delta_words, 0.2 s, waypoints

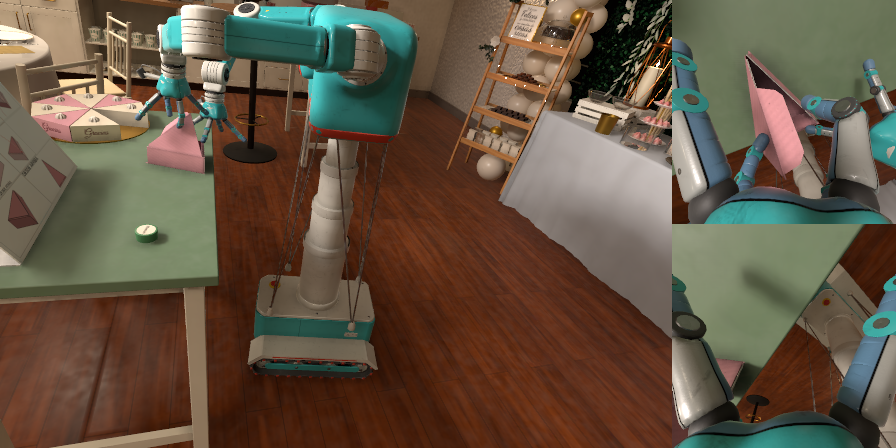R -333 526 1272, -1 99 -16, 100 0 -3, 126, tips 0 -104 100, 104 0 100, 0 104 101, -105 0 99. L -401 413 1122, -9 99 12, -63 -15 76, 52, tips 0 32 123, 96 0 109, 0 -33 123, -94 0 110. Base. Camera 1346, 8 52 85, 99 -15 0

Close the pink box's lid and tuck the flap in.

R down 2 tipaway 1t500499499i501500499m500501499r499500498 L right 6 down 12 away 16 tipaway 3 tipleft 2 close 1i500500500m500501499r497500497 B499500500
